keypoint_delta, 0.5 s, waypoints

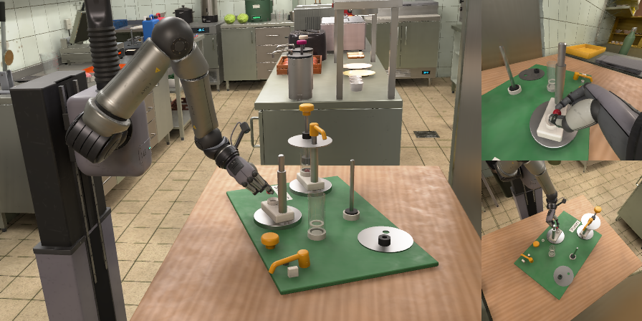R 43 499 1182, 69 72 12, 18 -1 -98, 4, tips 13 28 104, 13 50 105, 6 38 53, -8 36 47. Base. Camera 583, -2 34 94, 100 5 0

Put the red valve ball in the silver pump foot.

R507512500501500495499500504t501510497i501490496m500500500r500499501
